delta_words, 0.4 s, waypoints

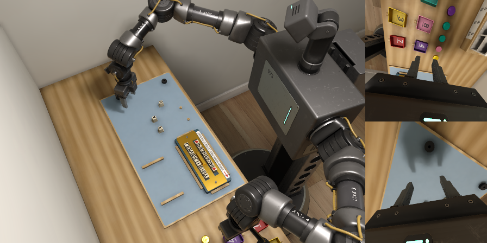R -246 1168 875, 0 100 0, 36 0 93, 68. L 150 1063 277, 0 100 0, -89 0 -47, 31. Base. Camera 2061, -1 84 54, 100 1 0

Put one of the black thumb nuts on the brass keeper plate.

R left 60 down 10 away 53 cw 10 L right 0 B500500500
